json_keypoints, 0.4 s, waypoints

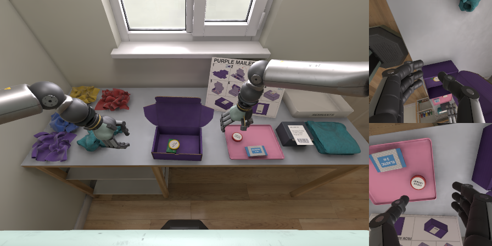R 578 -239 882, 8 0 -100, 4 100 0, 88, tips 0 -54 145, 23 52 147, 0 52 147, -23 52 147. L 491 259 909, 15 -35 -93, 95 -20 23, 29, tips 0 24 145, 23 -23 147, 0 -23 147, -23 -23 147. Base. Head 0 52. Camera 130 0 1483, 61 0 -79, 0 -100 0
{"right": {"points": [568.1, -238.3, 1001.1, 576.2, -292.9, 881.6, 580.1, -184.8, 881.5], "thumb": [0.0, -54.0, 145.2], "index": [23.0, 51.6, 146.9], "middle": [0.0, 51.9, 146.8], "ring": [-23.0, 51.5, 146.9]}, "left": {"points": [473.6, 300.9, 1020.3, 514.5, 254.1, 914.8, 467.8, 264.0, 903.7], "thumb": [0.0, 24.0, 144.6], "index": [23.0, -22.8, 146.8], "middle": [0.0, -22.7, 146.8], "ring": [-23.0, -23.0, 146.7]}, "base": [0.0, 0.0, 0.000], "head": [-0.001, 0.908]}

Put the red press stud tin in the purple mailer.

{"right": {"points": [582.8, -282.3, 973.3, 581.0, -337.7, 853.8, 584.7, -228.8, 852.9], "thumb": [0.0, -54.4, 145.2], "index": [23.0, 52.0, 146.9], "middle": [0.0, 52.3, 146.8], "ring": [-23.0, 51.9, 146.9]}, "left": {"points": [473.7, 301.0, 1020.4, 514.2, 254.2, 914.7, 467.6, 264.2, 903.7], "thumb": [0.0, 24.5, 144.7], "index": [23.0, -22.7, 147.0], "middle": [0.0, -22.5, 146.9], "ring": [-23.0, -23.3, 146.8]}, "base": [-0.1, 0.2, 0.000], "head": [-0.003, 0.906]}
